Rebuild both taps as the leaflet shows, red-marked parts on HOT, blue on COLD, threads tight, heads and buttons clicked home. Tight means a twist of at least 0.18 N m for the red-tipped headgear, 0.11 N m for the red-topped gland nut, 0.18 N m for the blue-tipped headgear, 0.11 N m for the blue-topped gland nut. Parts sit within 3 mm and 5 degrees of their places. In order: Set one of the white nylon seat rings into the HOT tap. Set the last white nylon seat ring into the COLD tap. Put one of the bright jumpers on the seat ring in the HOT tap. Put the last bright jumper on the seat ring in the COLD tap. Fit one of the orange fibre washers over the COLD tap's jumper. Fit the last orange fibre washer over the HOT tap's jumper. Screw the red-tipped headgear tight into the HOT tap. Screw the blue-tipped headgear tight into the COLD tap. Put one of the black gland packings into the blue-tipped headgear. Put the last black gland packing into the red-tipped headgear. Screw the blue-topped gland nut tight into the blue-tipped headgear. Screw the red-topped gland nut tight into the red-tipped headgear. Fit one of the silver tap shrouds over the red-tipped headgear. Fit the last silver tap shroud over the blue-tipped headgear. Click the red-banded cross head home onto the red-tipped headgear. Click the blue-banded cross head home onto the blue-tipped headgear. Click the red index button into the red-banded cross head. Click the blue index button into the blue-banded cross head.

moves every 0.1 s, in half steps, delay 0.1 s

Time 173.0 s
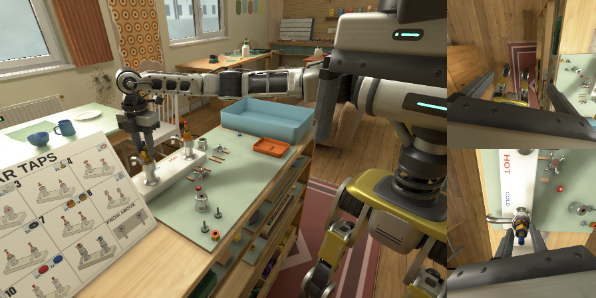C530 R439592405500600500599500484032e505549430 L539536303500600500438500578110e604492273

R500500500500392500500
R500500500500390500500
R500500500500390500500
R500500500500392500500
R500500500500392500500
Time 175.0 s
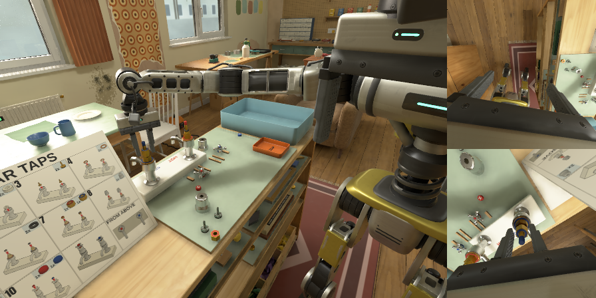C530 R439592405500600500425500433032e505547431 L539536303500600500438500578110e604492273

R500500500500398500500
R500500500500436500500
R500500500500476500500
hold
R500500500500500500468
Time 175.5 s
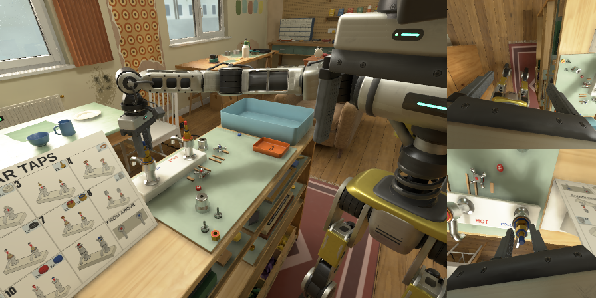C530 R439592405500600500475500403032e506546431 L539536303500600500438500578110e604492273

hold
hold
hold
R500500500500508500500
R500500500500546500500
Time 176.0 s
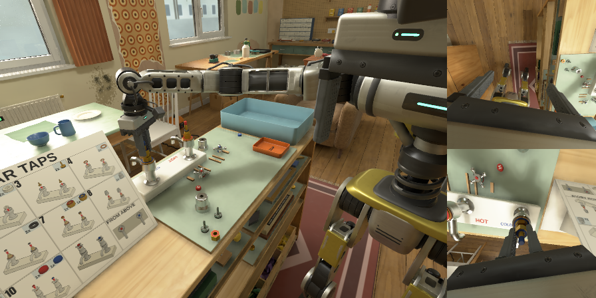C530 R439592405500600500473500404021e506546431 L539536303500600500438500578110e604492273

R500500500500586500500
R500500500500604500500
R500500500500608500500
R500500500500608500500
R500500500500610500500
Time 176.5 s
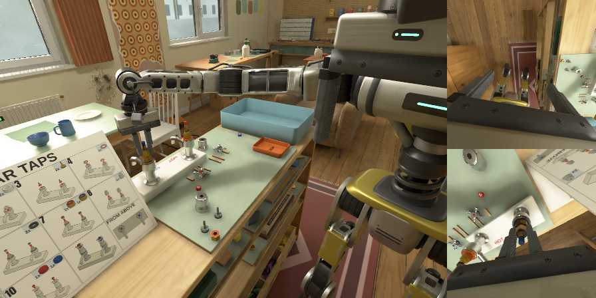C530 R439592405500600500408500461021e505547431 L539536303500600500438500578110e604492273

R501500502500610500500
R501500502500608500500
R501500502500608500500
R500500500500610500500
R500500500500610500500
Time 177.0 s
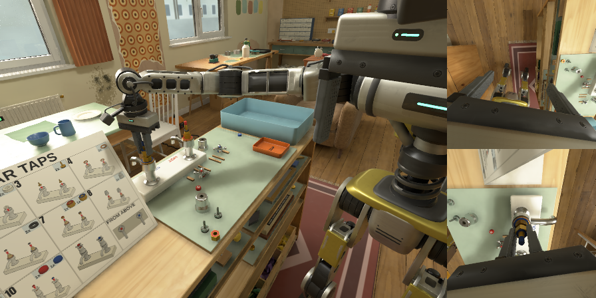C530 R439592405500600500413500549021e505548431 L539536302500600500438500578110e604492273

R501500502500610500500
R501500502500608500500
R501500502500608500500
R500500500500610500500
R500500500500610500500
